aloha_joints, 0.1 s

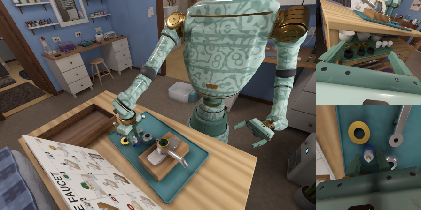R joints 50 18 -29 66 75 -123 -30, 564 -249 46, 0 0 -100, -100 -1 0, 39. L joints -32 18 1 91 -58 59 -148, 270 210 -26, 74 -67 -7, -67 -74 6, 110. Torso joints 354. Base. Camera 867 89 567, -67 -42 -61, -47 88 -8
[-0.552, 0.316, 0.012, 1.594, -1.014, 1.031, -2.580, 1.00, 0.865, 0.307, -0.513, 1.145, 1.309, -2.149, -0.524, 0.35, 0.354, 0.000, 0.000, 0.000]

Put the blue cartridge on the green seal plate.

[-0.552, 0.316, 0.012, 1.594, -1.014, 1.031, -2.580, 1.00, 0.866, 0.306, -0.513, 1.142, 1.307, -2.146, -0.526, 0.15, 0.354, 0.000, 0.000, 0.000]
